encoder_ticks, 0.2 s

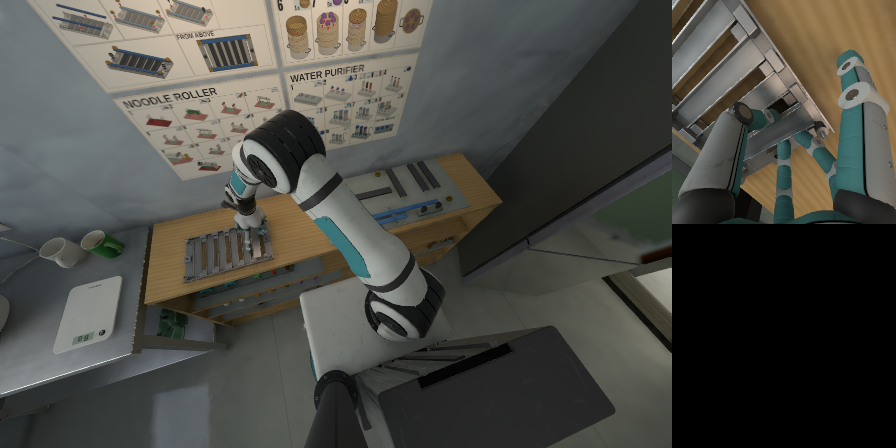R joints -35 45 97 9 31 119, 527 350 838, 5 12 -99, -3 -99 -13, 28, tips 0 -24 146, 91 -30 145, 13 17 146, -12 17 146, -89 -29 145. Torso joints 701. Base. Camera 7 169 1631, 49 -15 -86, -30 -96 0
1651,2565,3157,2145,2400,3407,28,0,-24,146,91,-30,145,13,17,146,-12,17,146,-89,-29,145,701,0,0,2048

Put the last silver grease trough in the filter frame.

1648,2561,3173,2139,2368,3412,13,0,-13,141,91,-30,145,13,9,143,-12,9,142,-89,-29,145,701,0,0,2048
